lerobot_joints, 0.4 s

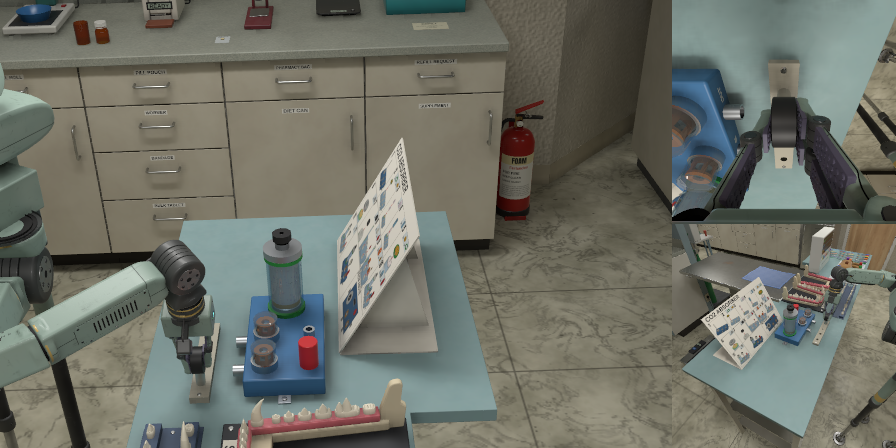R joints 60 97 -74 124 -63 91 126, 578 69 73, -13 22 -97, -87 -50 0, 21. Torso joints 613. Base. Camera 1444 -910 1090, -43 75 -50, 87 49 -3
{"j1.pos": 60.4, "j2.pos": 96.9, "j3.pos": -74.0, "j4.pos": 123.7, "j5.pos": -63.2, "j6.pos": 90.7, "j7.pos": 126.5, "grip.pos": 18, "t1.pos": 612.5, "forward.pos": 0.0, "left.pos": 0.0, "turn_left.pos": 0.0}

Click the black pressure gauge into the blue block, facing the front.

{"j1.pos": 60.0, "j2.pos": 98.2, "j3.pos": -72.2, "j4.pos": 122.6, "j5.pos": -61.2, "j6.pos": 91.6, "j7.pos": 126.7, "grip.pos": 8, "t1.pos": 612.6, "forward.pos": 0.0, "left.pos": 0.0, "turn_left.pos": 0.0}
